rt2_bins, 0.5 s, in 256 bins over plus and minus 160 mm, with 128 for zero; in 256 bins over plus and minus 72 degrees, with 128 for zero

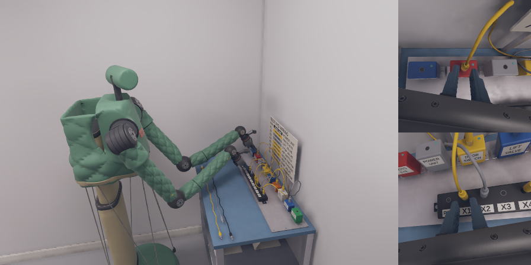R 852 97 78, 61 10 -79, 9 -99 -5, 21. L 976 270 112, 57 -9 -81, -22 -98 -4, 21. Base. Camera 362 -1459 1135, 9 90 -42, 99 -13 -7

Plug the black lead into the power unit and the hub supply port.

0 95 105 155 126 78 130 207 98 129 161 165 114 121 207 128 128 128
